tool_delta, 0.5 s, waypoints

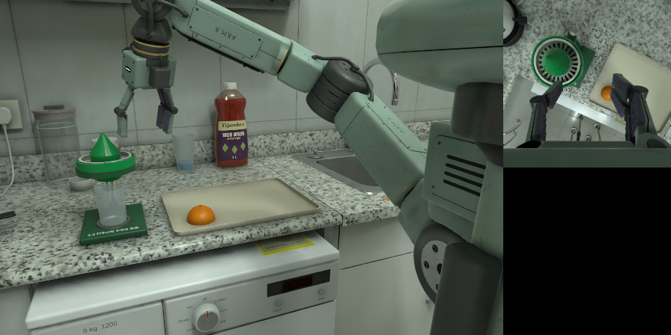R -220 118 713, -24 94 23, 70 0 72, 82. Base. Camera 1241, 0 28 96, 100 1 0

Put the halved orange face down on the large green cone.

R386591636505501486500 B500500500
